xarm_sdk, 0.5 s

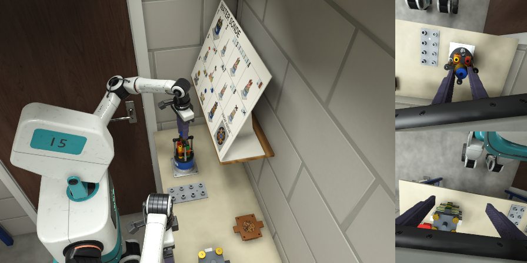R 295 -195 262, 0 0 -100, 0 100 0, 128. L 466 310 240, 0 1 -100, -25 97 0, 33. Base. Camera 280 -642 1254, 18 67 -72, 97 -25 1
right.set_servo_cartesian([295.0, -194.8, 261.9, 179.9, 0.0, -180.0])
right.set_gripper_position(850)
left.set_servo_cartesian([466.0, 310.2, 239.9, 179.7, 0.2, -165.5])
left.set_gripper_position(216)
base.move(0.0, 0.0, 0.0)

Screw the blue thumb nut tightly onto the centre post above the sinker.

right.set_servo_cartesian([295.0, -194.8, 262.0, 179.9, 0.0, -180.0])
left.set_servo_cartesian([466.0, 310.0, 239.4, 179.7, 0.1, -103.8])
